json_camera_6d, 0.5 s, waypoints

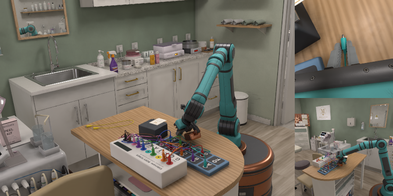R 178 194 1668, -25 62 75, 86 -21 46, 14. Base. Camera 740, -6 -95 -32
{"arm": {"position": [0.178, 0.194, 1.668], "rotation": [-0.438, -0.761, 0.479, 0.864, -0.208, 0.459], "gripper": 0.014}, "base": [0.000, 0.000, 0.000]}

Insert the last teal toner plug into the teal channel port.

{"arm": {"position": [0.177, 0.172, 1.661], "rotation": [-0.440, -0.759, 0.481, 0.863, -0.208, 0.460], "gripper": 0.000}, "base": [0.000, 0.000, 0.000]}
